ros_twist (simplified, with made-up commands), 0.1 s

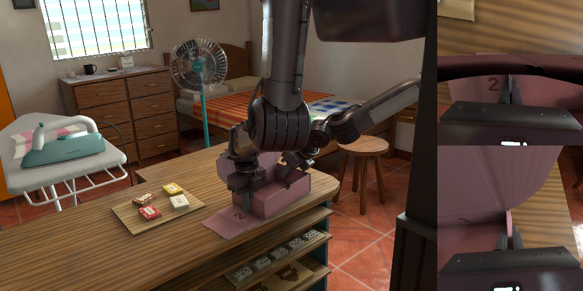R 410 -68 43, 61 7 -79, 13 -99 1, 9. L 356 134 15, 5 -1 -100, 7 -100 1, 3. Base. Camera -380 659 553, 80 -48 -35, -54 -84 -9

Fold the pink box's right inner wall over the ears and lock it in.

right_twist: {linear: {x: 0.000, y: 0.000, z: 0.000}, angular: {x: 0.00, y: 0.00, z: 0.00}}
right_gripper: {position: 0.000}
left_twist: {linear: {x: 0.000, y: 0.000, z: 0.000}, angular: {x: 0.00, y: 0.00, z: 0.00}}
left_gripper: {position: 0.000}
cmd_vel: {linear: {x: 0.000, y: 0.000}, angular: {z: 0.00}}
